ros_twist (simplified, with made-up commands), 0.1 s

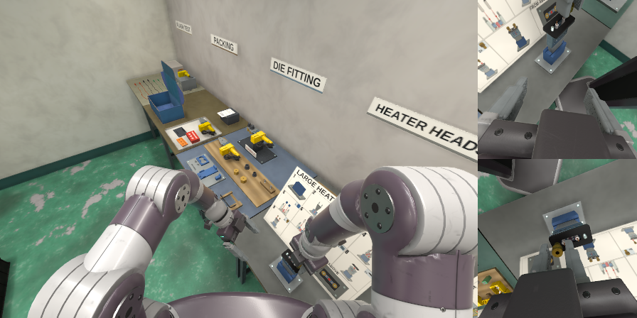R 247 -187 166, 1 2 -100, 90 44 2, 26. L 316 -32 151, -29 -63 -72, -91 42 0, 94. Base. Camera 24 1 827, 73 1 -69, 1 -100 0

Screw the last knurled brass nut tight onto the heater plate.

right_twist: {linear: {x: -0.004, y: -0.003, z: 0.002}, angular: {x: -0.04, y: -0.03, z: 2.06}}
right_gripper: {position: 0.026}
left_twist: {linear: {x: 0.000, y: 0.000, z: 0.000}, angular: {x: 0.00, y: 0.00, z: 0.00}}
left_gripper: {position: 0.094}
cmd_vel: {linear: {x: 0.000, y: 0.000}, angular: {z: 0.00}}
